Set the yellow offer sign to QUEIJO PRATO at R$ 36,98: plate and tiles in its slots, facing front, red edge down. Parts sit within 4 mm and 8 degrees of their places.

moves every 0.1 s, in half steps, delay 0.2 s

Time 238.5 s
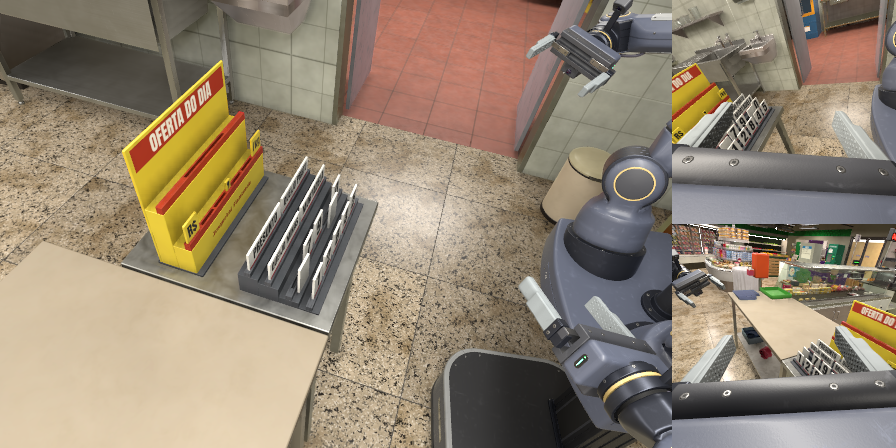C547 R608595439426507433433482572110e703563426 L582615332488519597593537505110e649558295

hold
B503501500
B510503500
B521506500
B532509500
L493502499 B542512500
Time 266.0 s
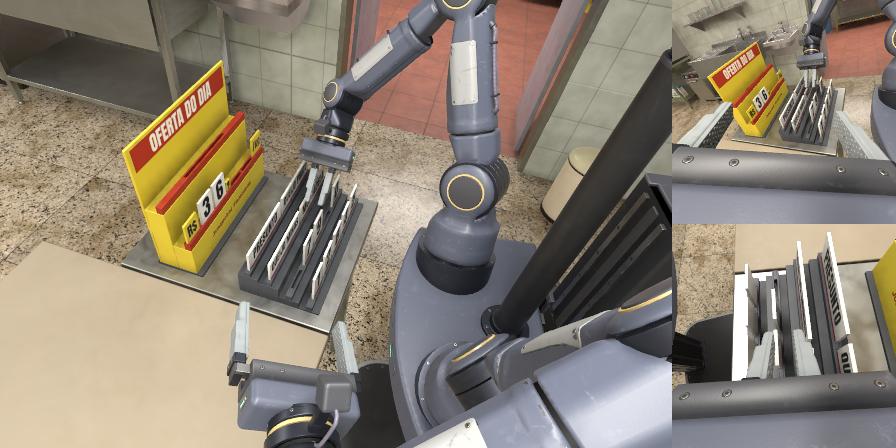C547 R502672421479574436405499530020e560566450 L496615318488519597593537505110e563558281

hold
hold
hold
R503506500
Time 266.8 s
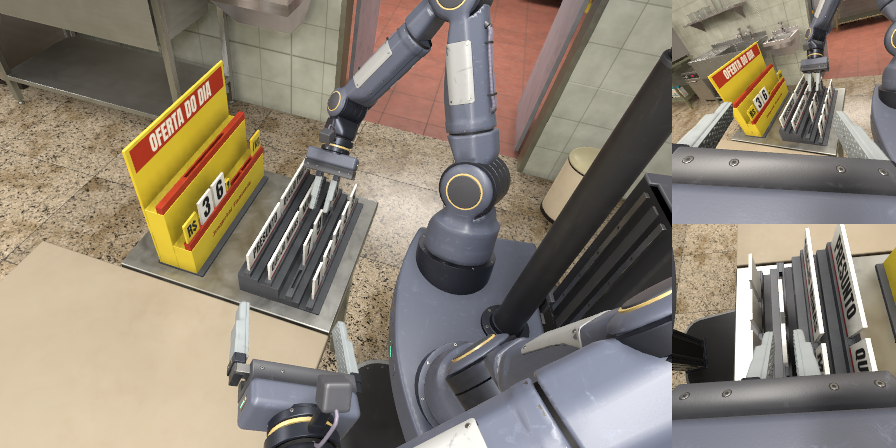C547 R503677421479574436405500530020e558569452 L496615318488519597593537505110e563558281

R503526500501500498480
R503516500500500500500
R501506498
hold
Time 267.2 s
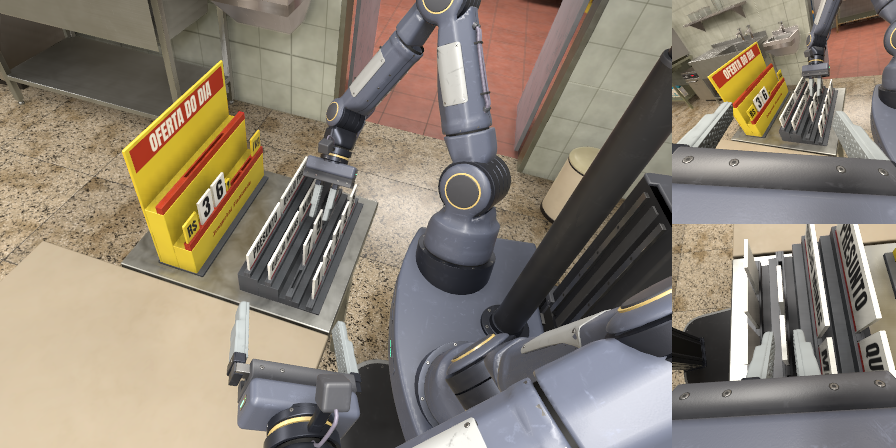C547 R504683421480574436405500530020e555572456 L496615318488519597593537505110e563558281

hold
R503500500
hold
hold
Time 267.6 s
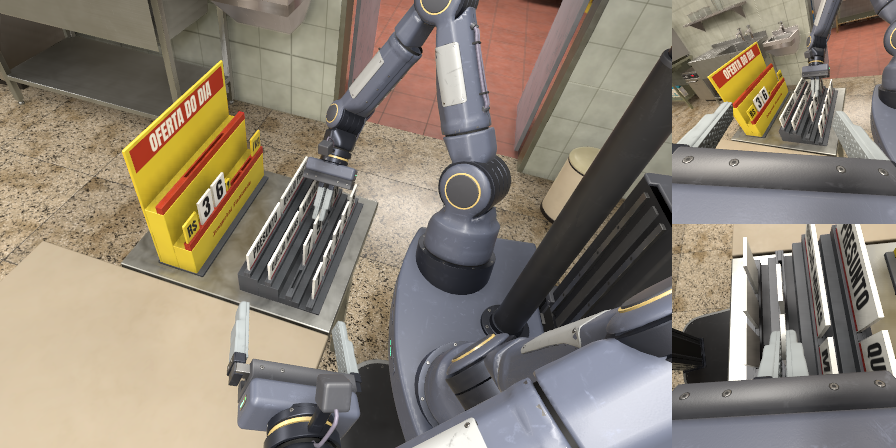C547 R503683421480574436405500530004e554572456 L496615318488519597593537505110e563558281

hold
R503490500
R503478500
R501458498
R501440498
R499420502
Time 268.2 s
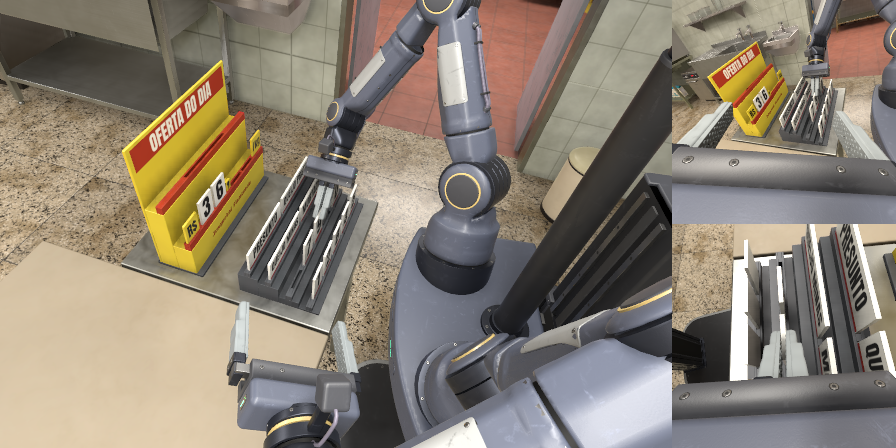C547 R504680421480574436405500530004e557569453 L496615318488519597593537505110e563558281

R496408505
R484410511
R467422520
R443442534
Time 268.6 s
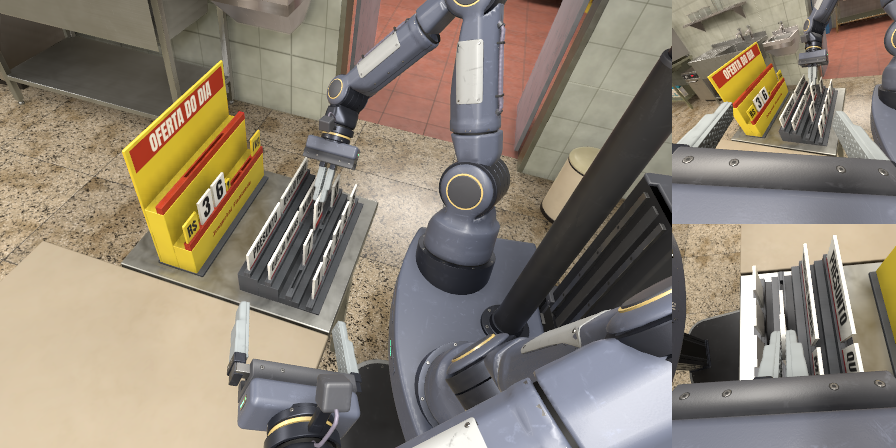C547 R503664422480574436405500530004e568563446 L496615318488519597593537505110e563558281

R426464544
R414486552
R409498556
R409506556
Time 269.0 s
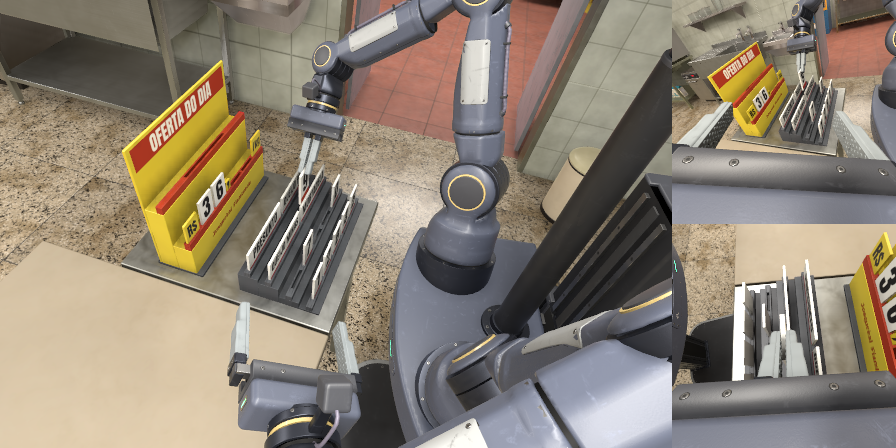C547 R490653429480574436405500530004e561566448 L496615318487519597593537505110e563558281

R411510553
R412514548
R421514540
R428516531
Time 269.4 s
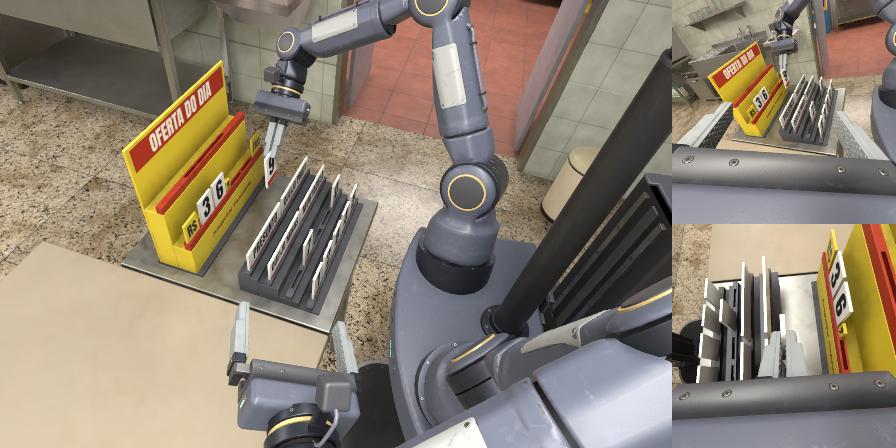C547 R471655441480574436405501530004e545575454 L496615318487519597593537505110e563558281

R439516524
R455514516
R470512510
R485508503
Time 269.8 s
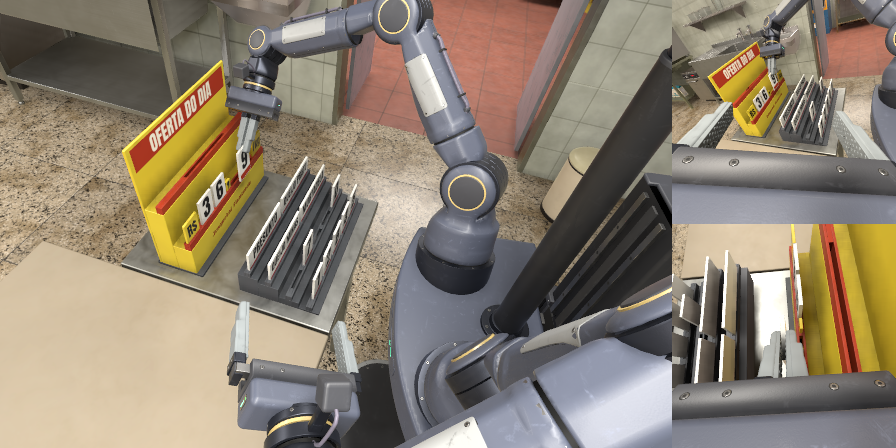C547 R456659447480574436405501530004e534585457 L496615318487519597593537505110e563558281

R494504501
R500500500
hold
hold
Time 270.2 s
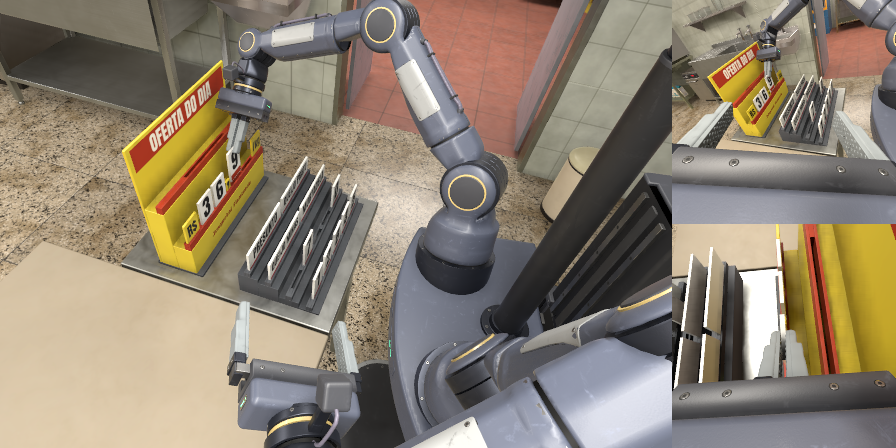C547 R453660448480574436405500530004e532587457 L496615318487519597593537505110e563558281

R503500500
R503502500
R503504500499498502500
R503506500
R501508498
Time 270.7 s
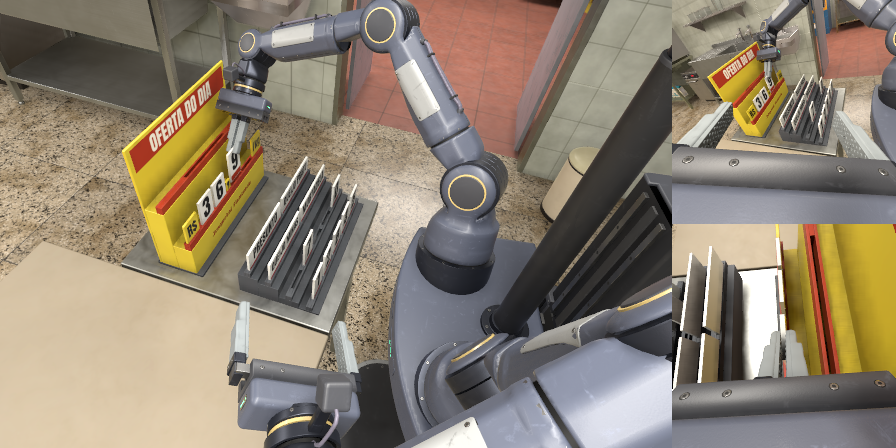C547 R453661448480574436405500530004e532587458 L496615318488519597593537505110e563558281

R501510498
R503510500
R503508500
R503508500
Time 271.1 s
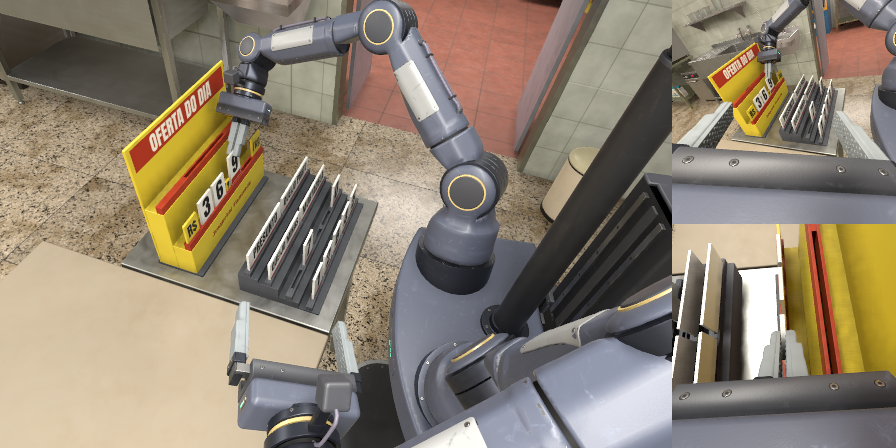C547 R453663448480574435404500529004e531588458 L496615318488519597593537505110e563558281

R501508498
R502508501
R502508501
R503510500
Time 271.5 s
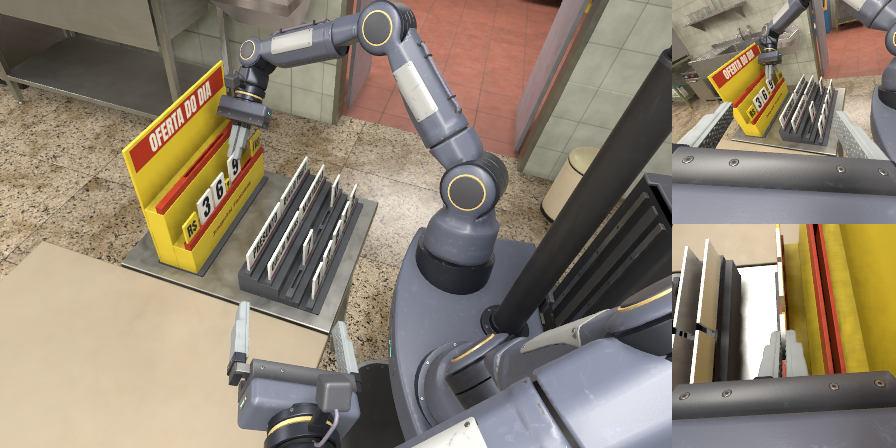C547 R453665448480574435404500529004e531589458 L496615318488519597593537505110e563558281

R501510498
R501506498
hold
hold
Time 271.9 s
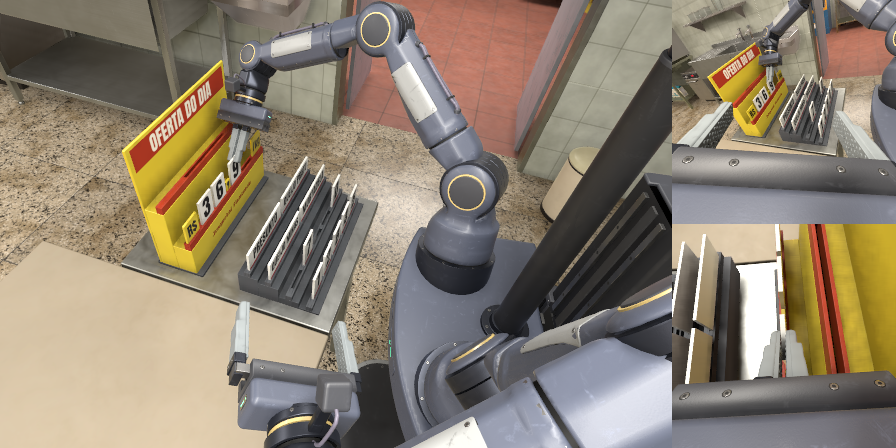C547 R453667448480574435404500529004e530590459 L496615318488519597593537505110e563558281

R503502500502502501516
hold
R503500500500500500500
hold
hold
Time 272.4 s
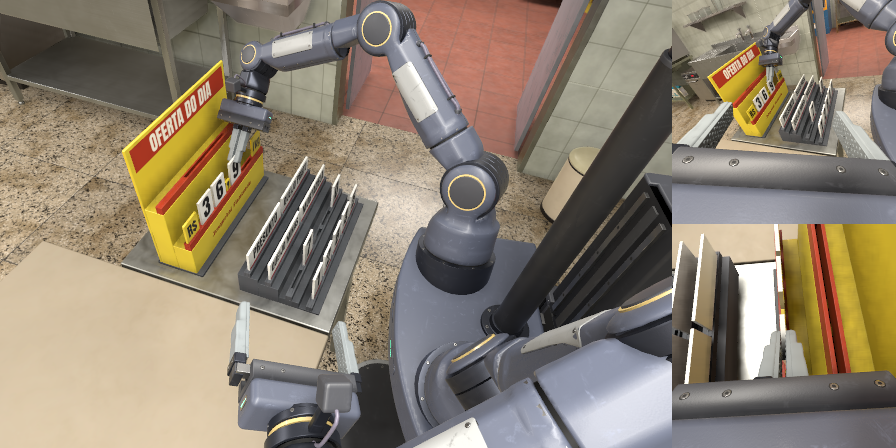C547 R453667448479574436405499530004e530589459 L496615318488519597593537505110e563558281

hold
hold
hold
hold
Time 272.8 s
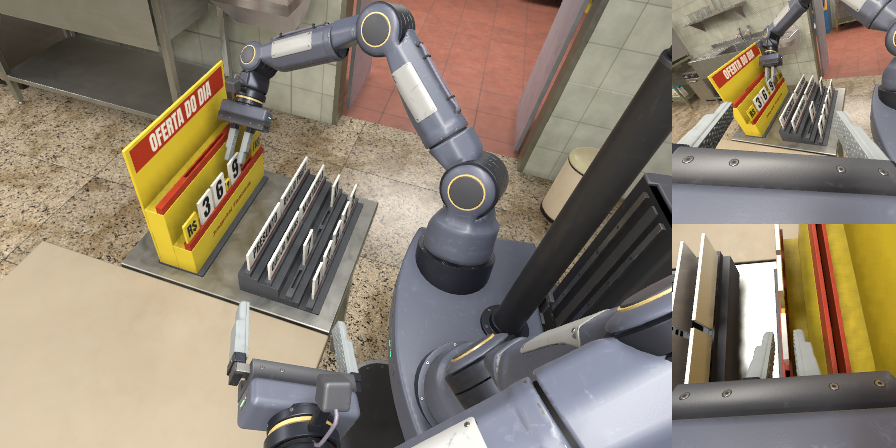C547 R453667448480574436405500530020e530589459 L496615318488519597593537505110e563558281

hold
hold
R501492498
R503482500
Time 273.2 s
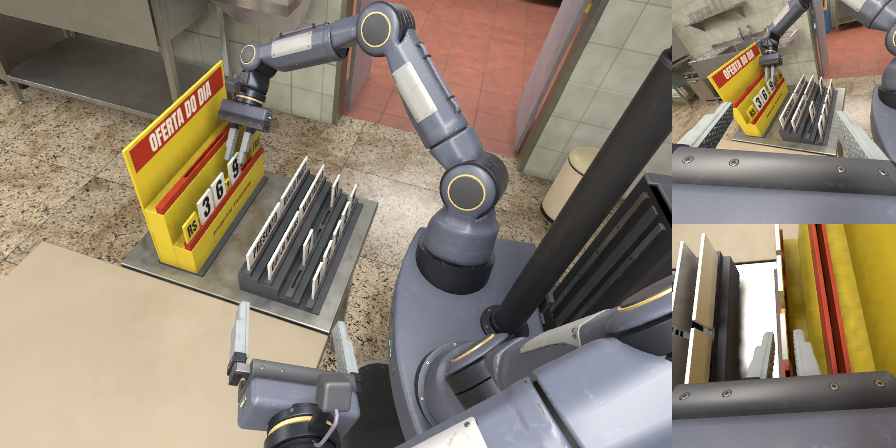C547 R453667448480574436405500530020e530589459 L496615318488519597593537505110e563558281

R504466498
R508456496
R521456489
R540468481
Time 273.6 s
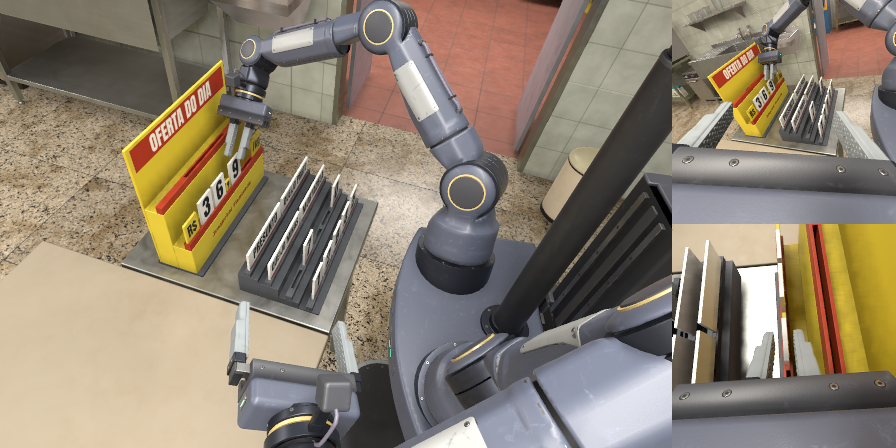C547 R454662448479574436405499530020e532587458 L496615318488519597593537505110e563558281

R562488469
R579508460503500500500
R590522456
R595526452
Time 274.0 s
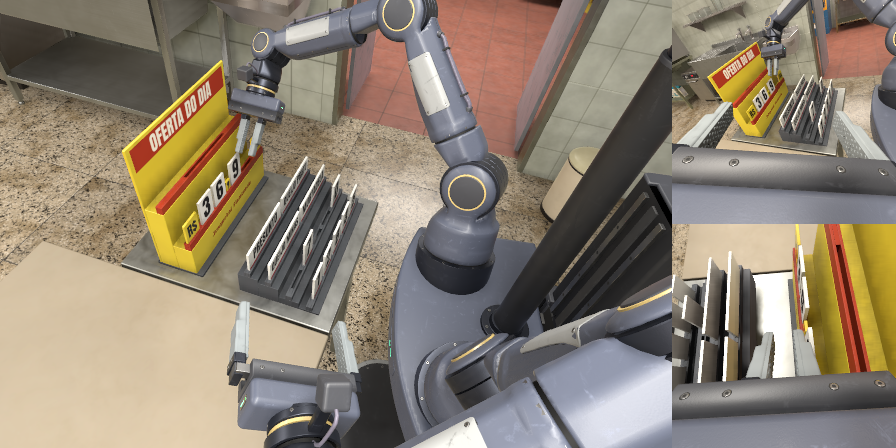C547 R465659442479574436405499530020e542577455 L496615318488519597593537505110e563558281

R595528452
R598528452501500498500
R598528452
R598528452501500498500
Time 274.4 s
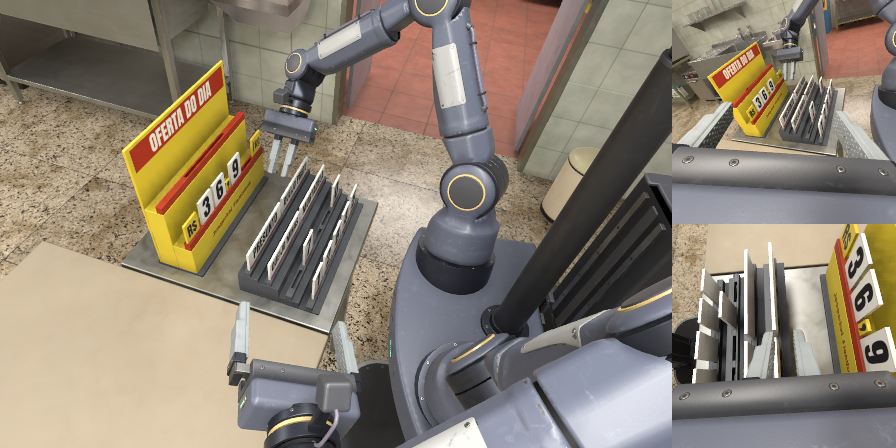C547 R484665432479575437405499530020e554570452 L496615318488519597593537505110e563558281

R594530454
R590530456501500498500
R577530463
R563530470
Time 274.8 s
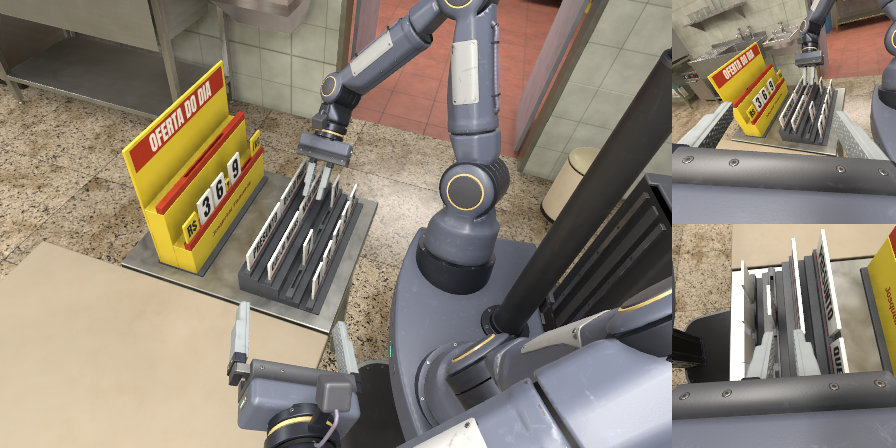C547 R504671422479575438405499531020e563565448 L496615318488519597593537505110e563558281

R545528481
R527524491
R514516495
R510510497
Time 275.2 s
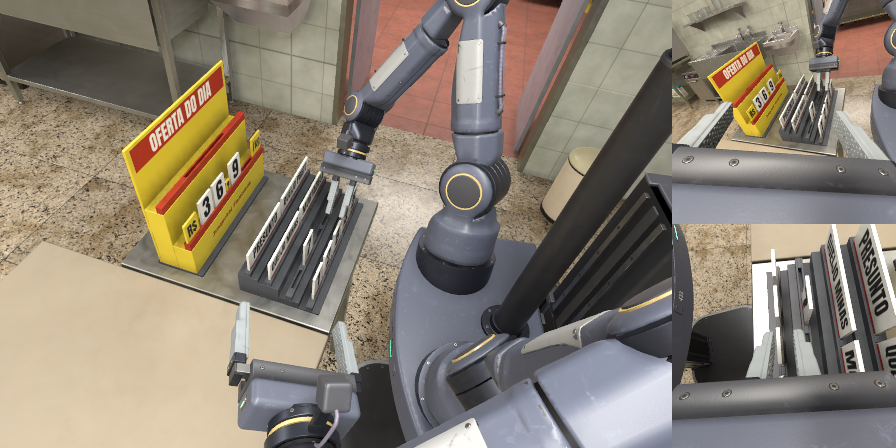C547 R513677418479575438405499531020e564565449 L496615318488519597593537505110e563558281

hold
hold
hold
R502506501
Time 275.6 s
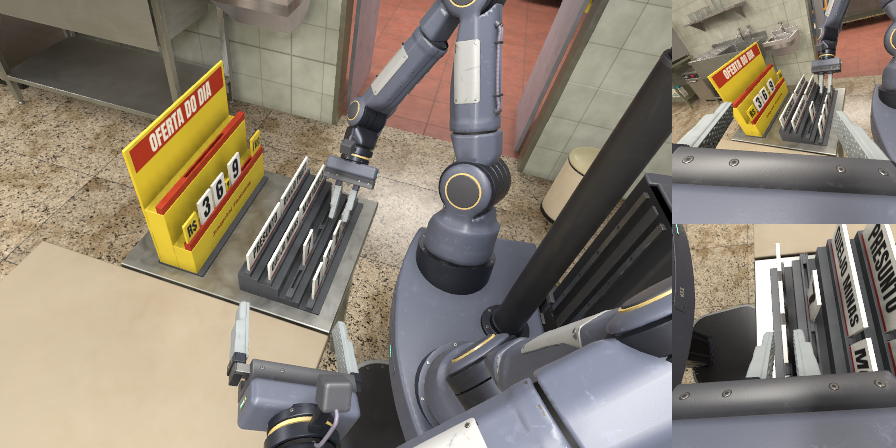C547 R514678417480576438405500531020e564565449 L496615318488519597593537505110e563558281

R503516500
R503526500
R501532498500498500500
R500532500e479522527
R502528501501500498480
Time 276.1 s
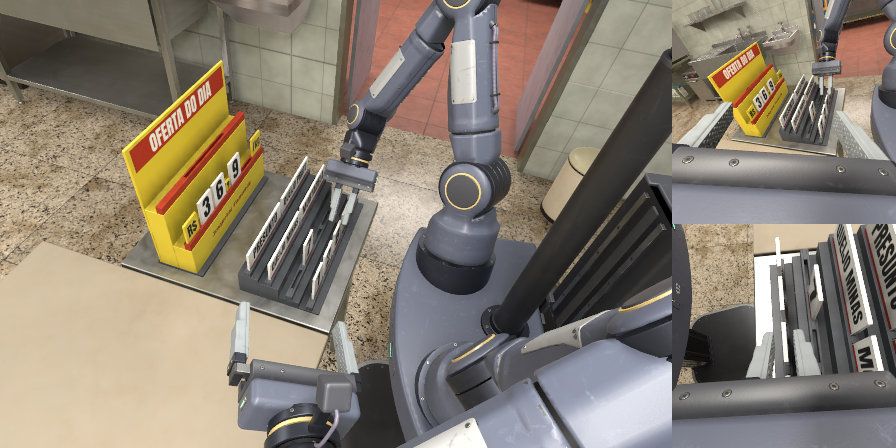C547 R515682417480575438405500531020e560568453 L496615318488519597593537505110e563558281

R502516501
R501506498502500501500
hold
hold
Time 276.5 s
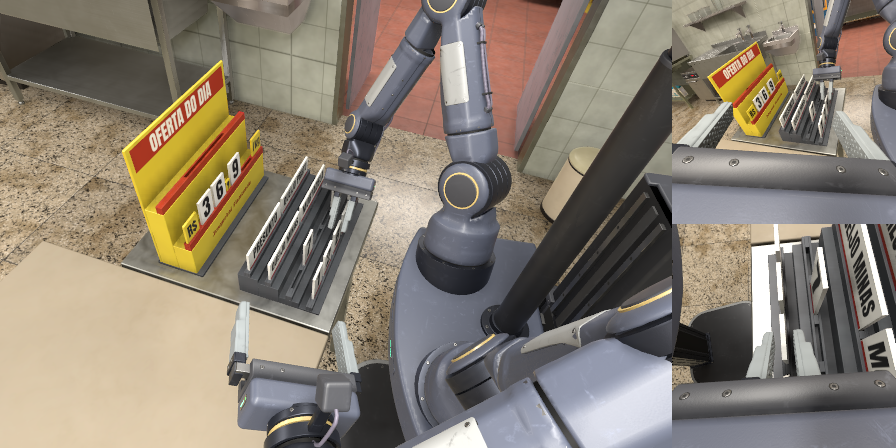C547 R514687418481576438405500530012e557571456 L496615318488519597593537505110e563558281

hold
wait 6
R501492498
R501480498
R503460500
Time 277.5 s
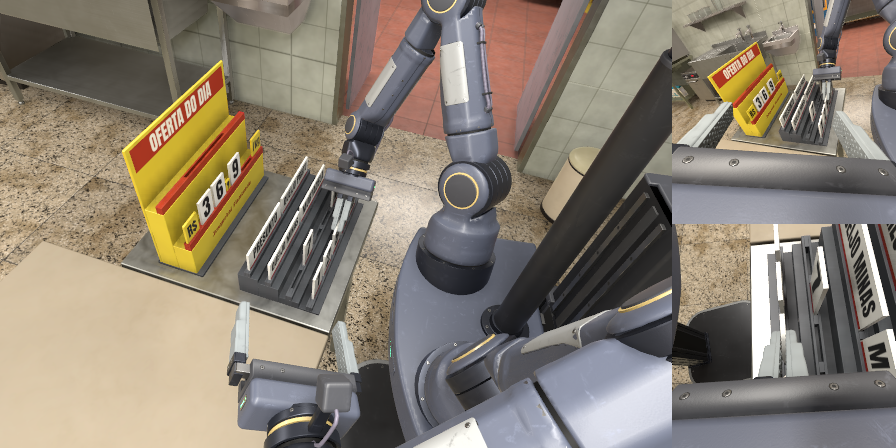C547 R514687418480576438405500530004e558571455 L496615318488519597593537505110e563558281

R503442500
R503422500
R500410500
R494406505
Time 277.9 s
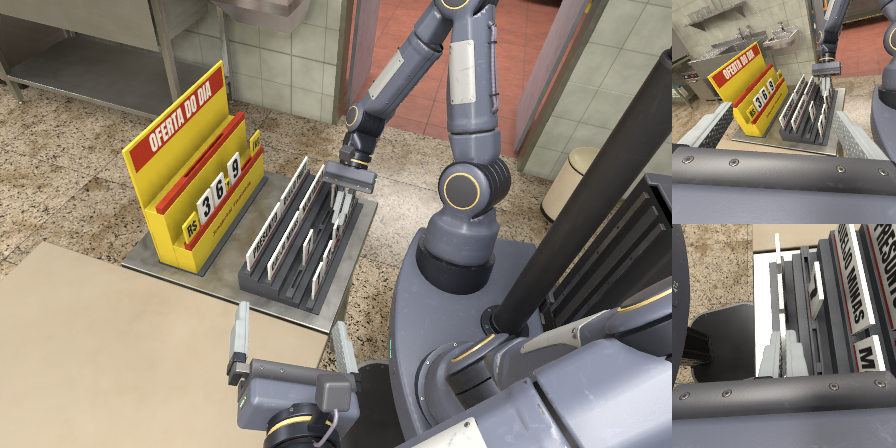C547 R514678417480576438405500530004e567564448 L496615318488519597593537505110e563558281

R483410515
R468428531
R452444546
R438464558
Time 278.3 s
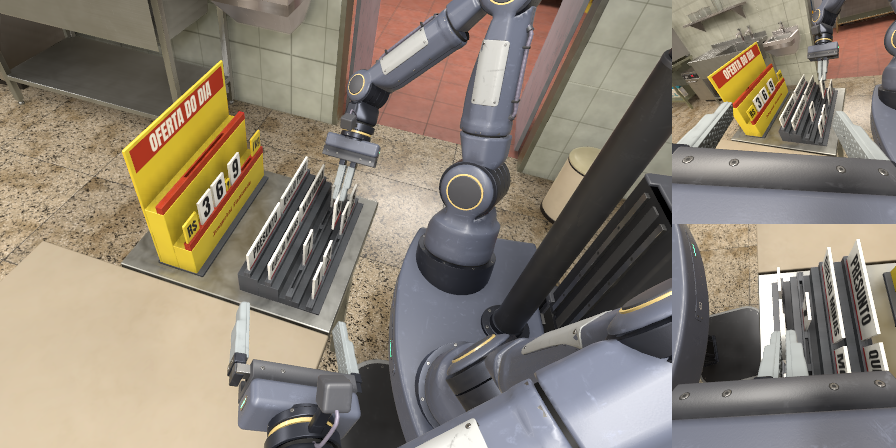C547 R512660420480576439405499530004e577560440 L496615318488519597593537505110e563558281

R427482565
R421494573
R421500573
R422504571
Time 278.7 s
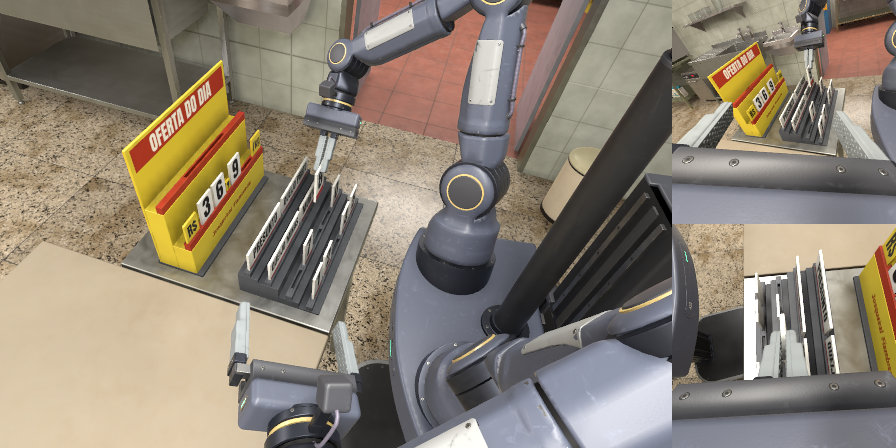C547 R498653432481576438405500530004e567563446 L496615318487519597593537505110e563558281

R422508571
R425510568
R424510565
R426510557
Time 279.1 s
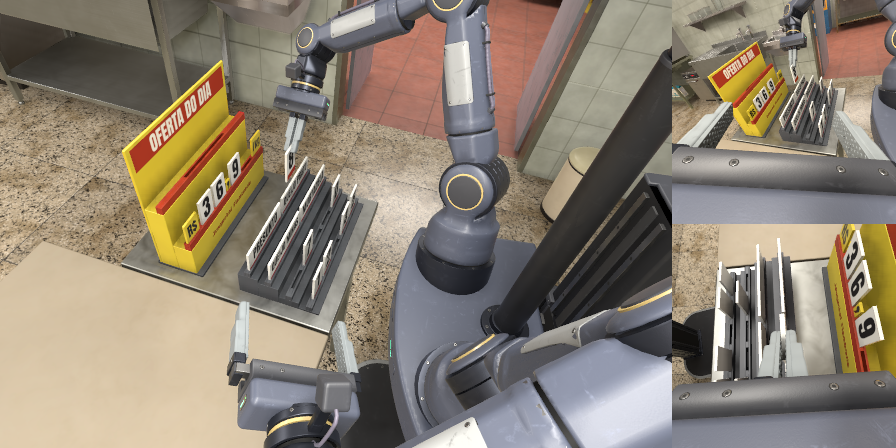C547 R482654447481576438405500530004e552572454 L496615318487519597593537505110e563558281

R429512546
R434512533
R443514522
R459512514
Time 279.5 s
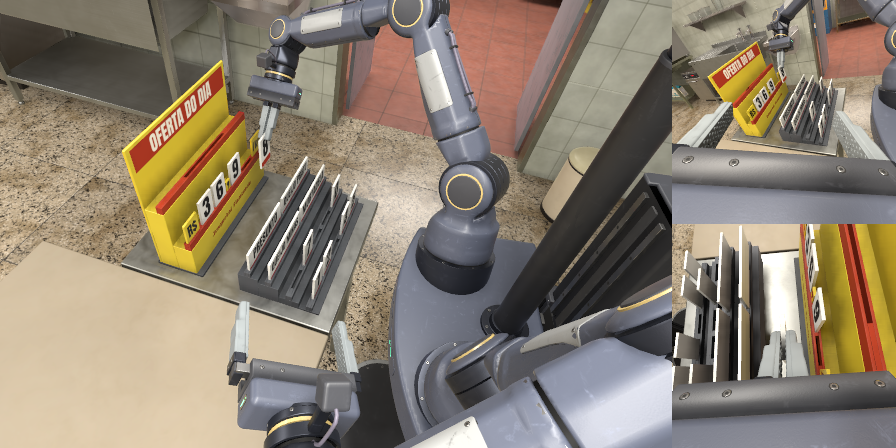C547 R466657459481576438405500530004e539583460 L496615318487519597593537505110e563558281

R473512509
R486508505
R496504502
hold
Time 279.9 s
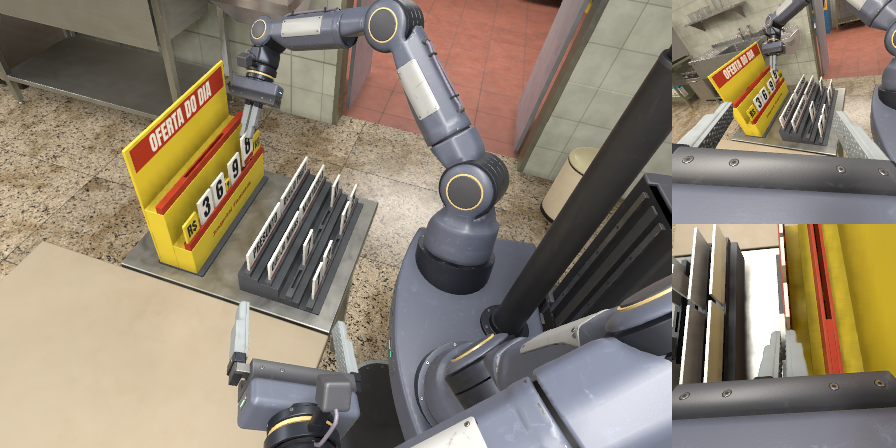C547 R458660461481576438405500530004e533589461 L496615318487519597593537505110e563558281

hold
hold
R501500498
R501502498
R502506497
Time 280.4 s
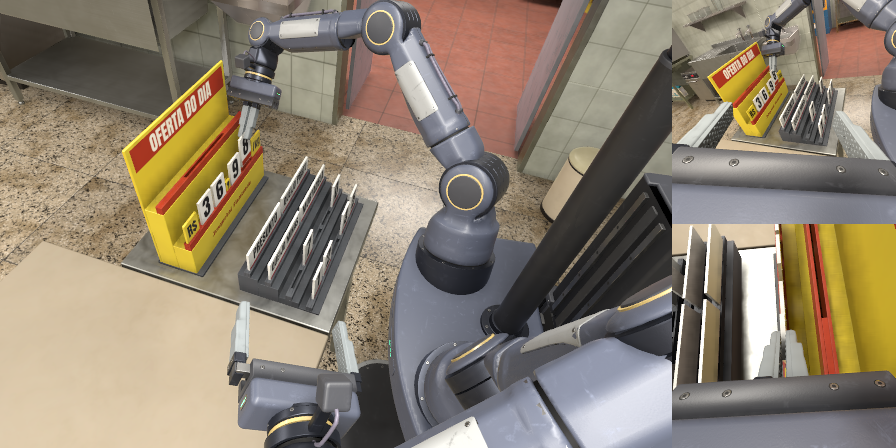C547 R457661462480576438405500530004e533589461 L496615318488519597593537505110e563558281

R504508498
R503508500
R502508501
R500508500
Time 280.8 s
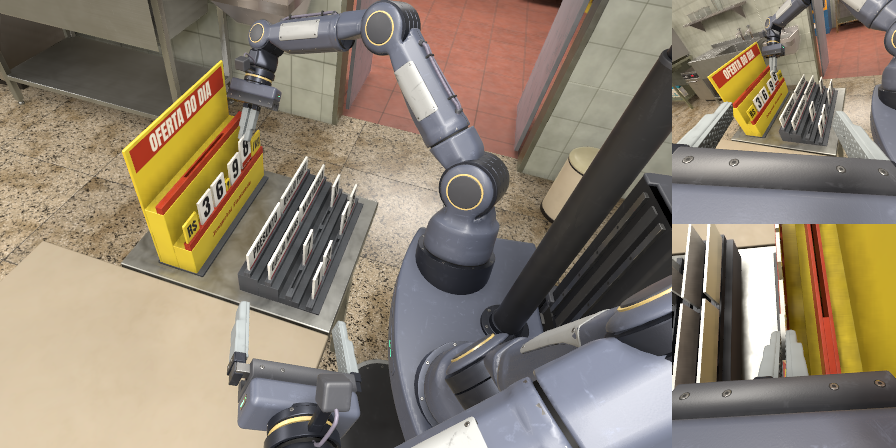C547 R458662461480576438405500530004e533590461 L496615318488519597593537505110e563558281

R501508498
R501508498
R503508500
R503510500
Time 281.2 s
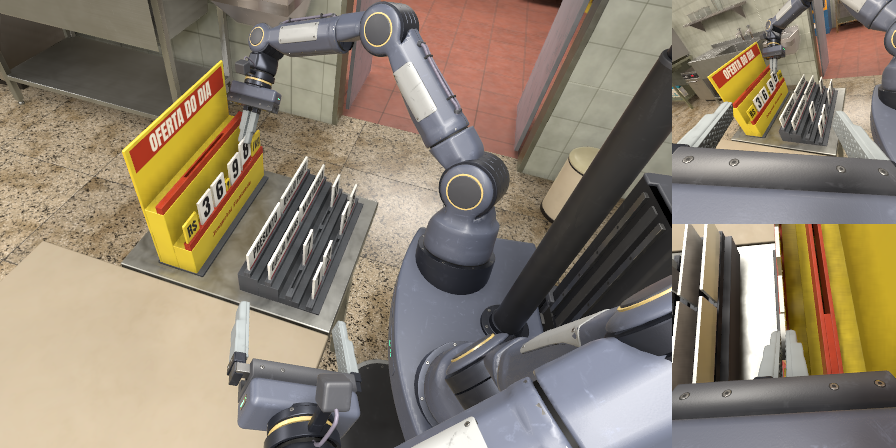C547 R457664461480576438405500530004e532590461 L496615318488519597593537505110e563558281

R503510500
R501508498
R501508498
R501506498
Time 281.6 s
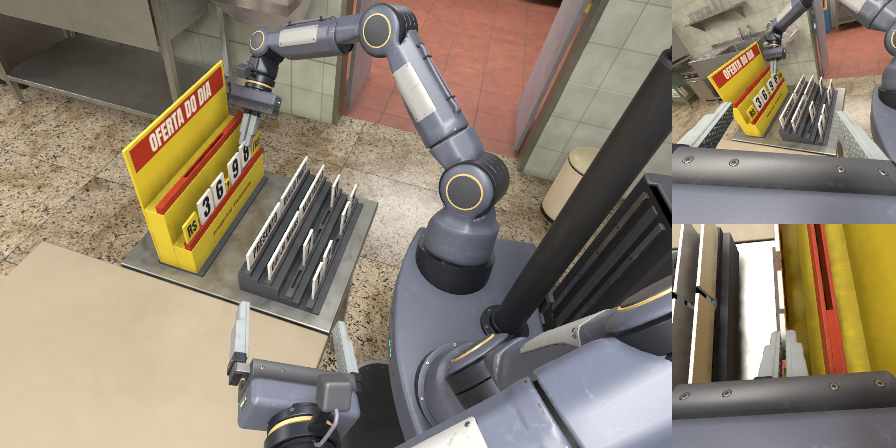C547 R457666462480576438405500530004e532591462 L496615318488519597593537505110e563558281

hold
R503502500500500500500
hold
hold
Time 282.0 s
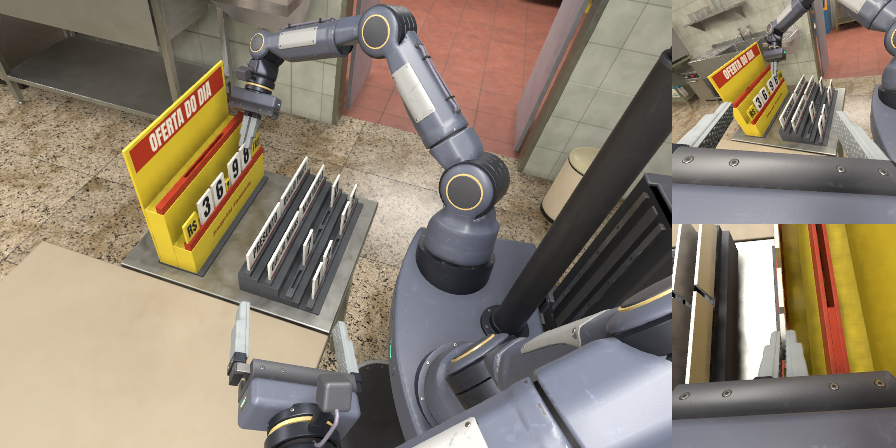C547 R457667461480576438405500530004e532592462 L496615318488519597593537505110e563558281

R501498498
hold
hold
hold
R503498500500500500516
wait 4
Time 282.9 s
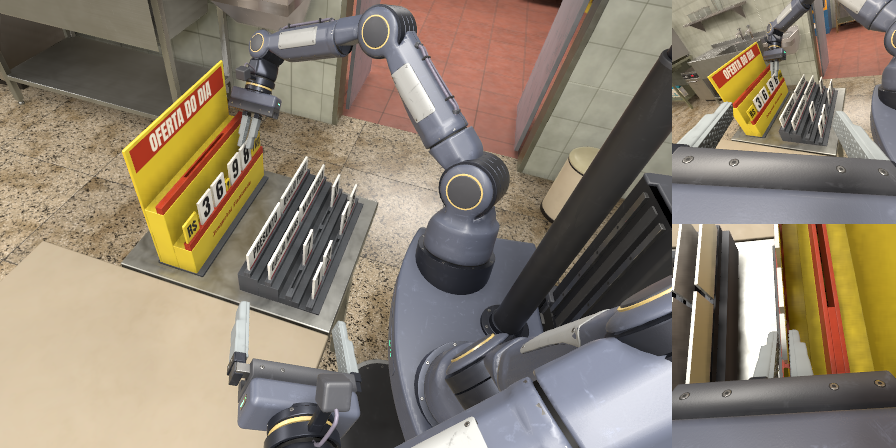C547 R457667462481576438405500530020e532592462 L496615318488519597593537505110e563558281

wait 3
R501492498
R501484498
R504468498
R510456497504500498500
R523456490514500495500
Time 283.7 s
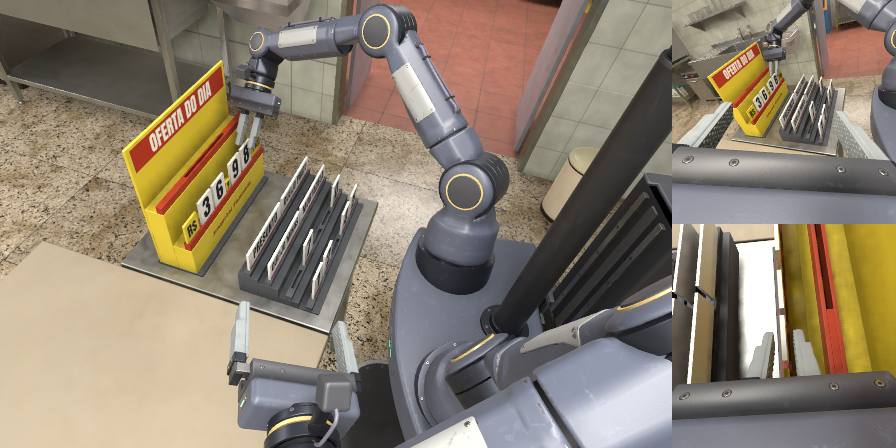C547 R457665461481576438405500530020e532590461 L496615318488519597593537505110e563558281

R537470481526500492500
R559490472543500487500
R577508466553500483500
R587518463559500482500
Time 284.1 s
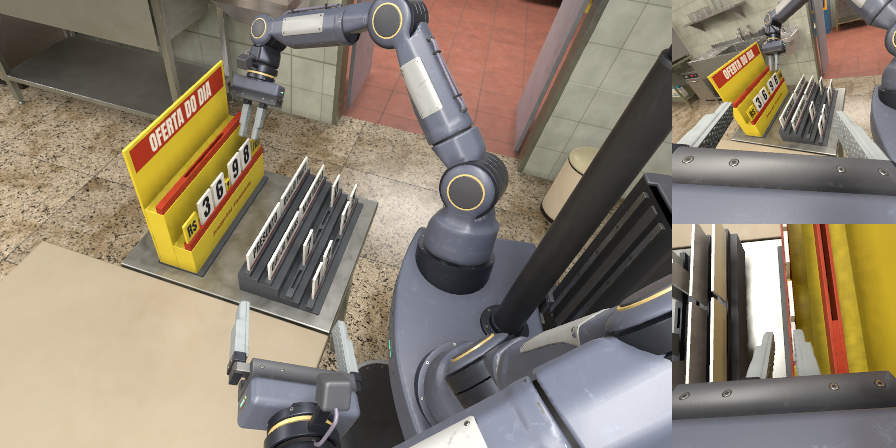C547 R463658459484584449405500530020e539578454 L496615318488519597593537505110e563558281

R587522466557500481500
R576524470548500484500
R561526476535500487500
R542526485520500493500
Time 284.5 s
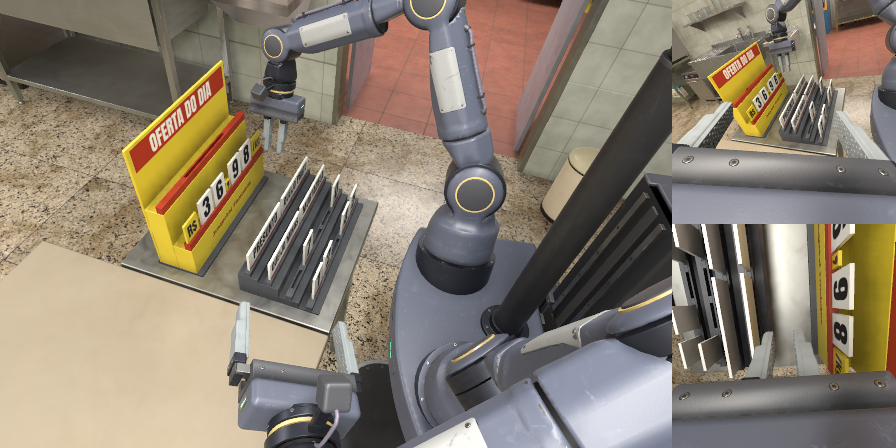C547 R480662452495599486405499530020e550565441 L496615318488519597593537505110e563558281

R527524491510500497500
R518518496
R510510497
R506504499
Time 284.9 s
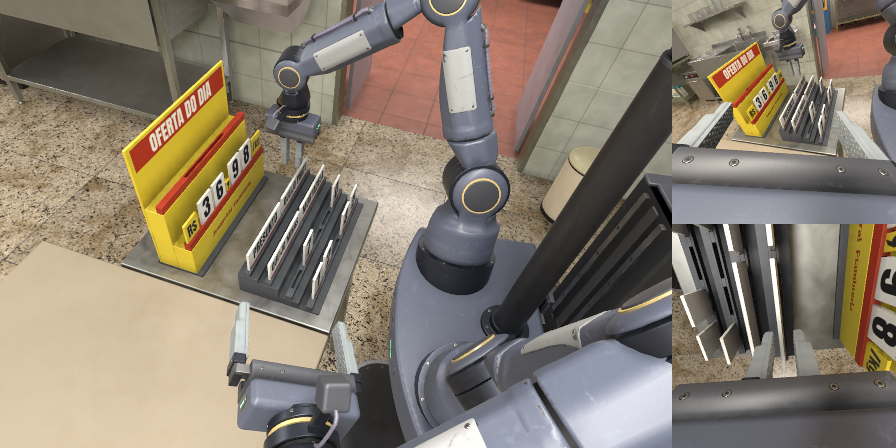C547 R488668449499600500405499531020e551564438 L496615318488519597593537505110e563558281

hold
hold
hold
R500504500
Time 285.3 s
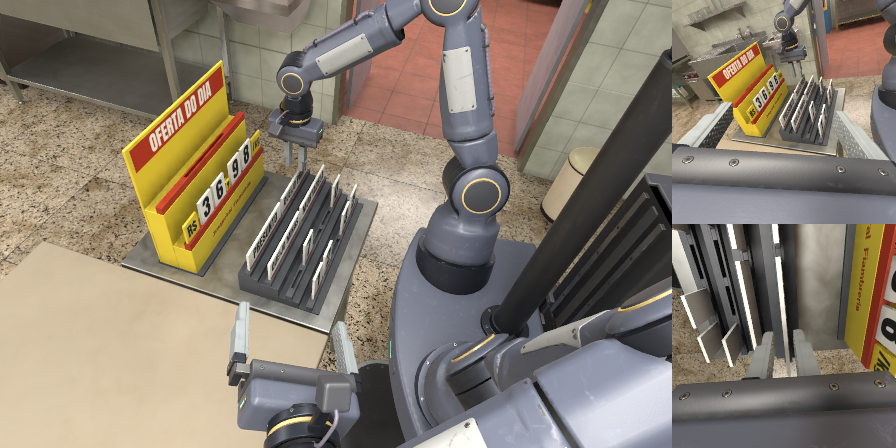C547 R488669449499600500405499531020e551564438 L496615318488519597593537505110e563558281

R500514500501500498500
R502526501
R502532501
R502532501
R502524501500498500480
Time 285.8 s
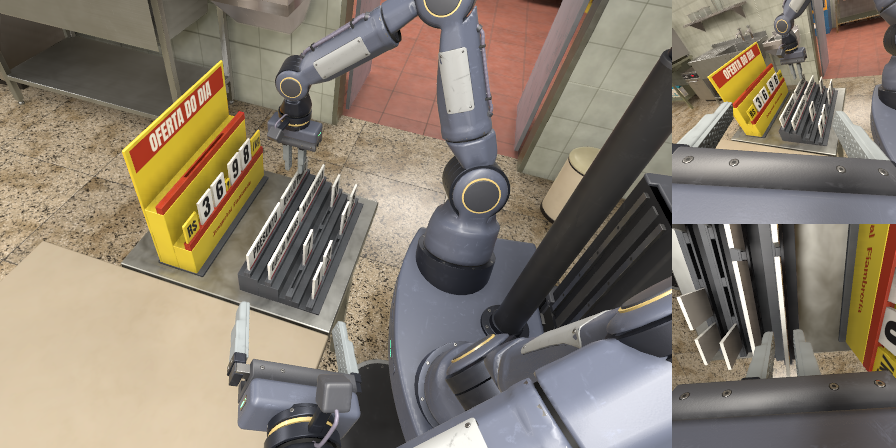C547 R488673449500600500405500530020e548565438 L496615318487519597593537505110e563558281

R502514501
R502506501500500500500
hold
hold
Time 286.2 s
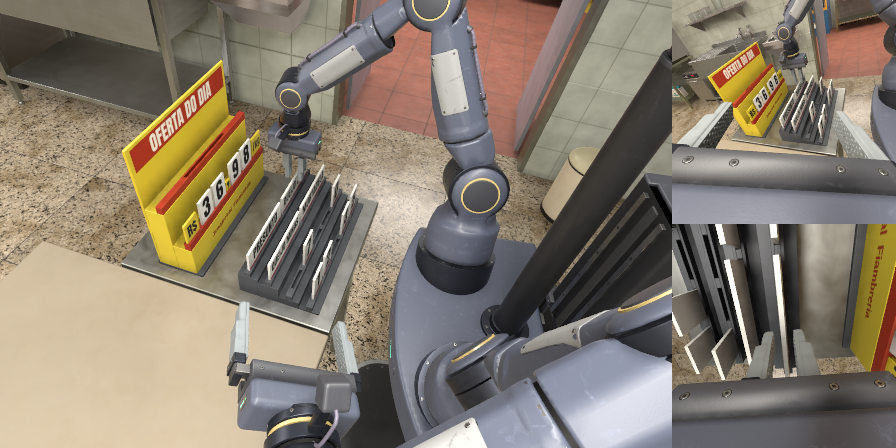C547 R488677449501600500404500530015e545566439 L496615318488519597593537505110e563558281

hold
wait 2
R501490498
R501478498
R501458498
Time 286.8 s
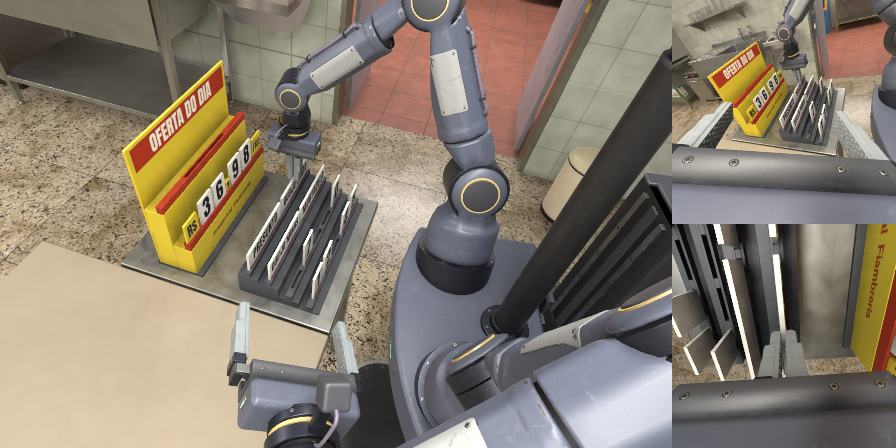C547 R488677449501600500405500530004e546566439 L496615318488519597593537505110e563558281

R498440499
R485426496
R472418491
R455416486500500503500
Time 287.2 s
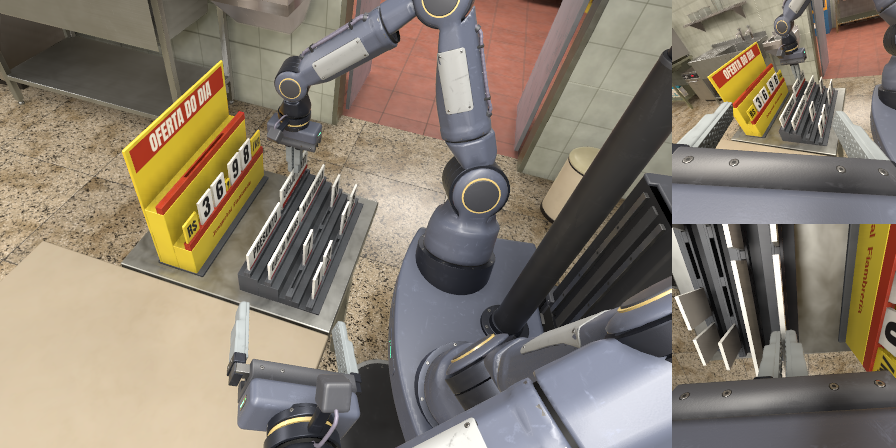C547 R487667449500600500405500530004e551563438 L496615318488519597593537505110e563558281

R442416480
R432422477500500503500
R423428476500500503500
R418440475502500504500
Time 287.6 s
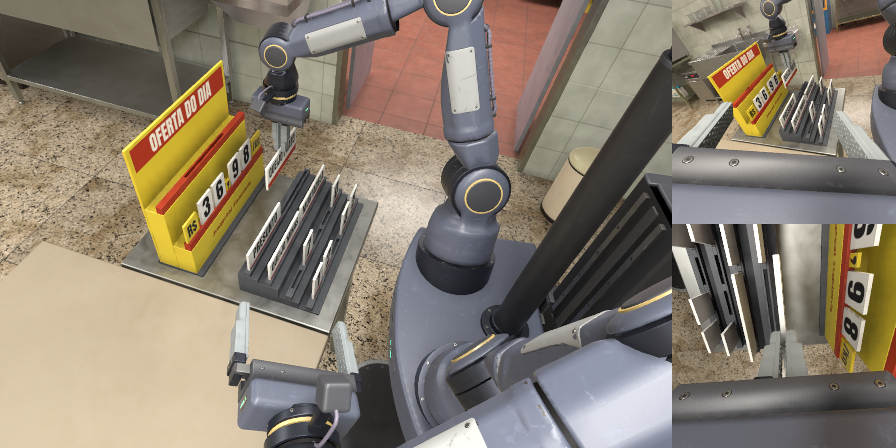C547 R477650446499600501405499530004e549563435 L496615318487519597593537505110e563558281

R414454477
R410470479500500503500
R411486487500500503500
R421498497
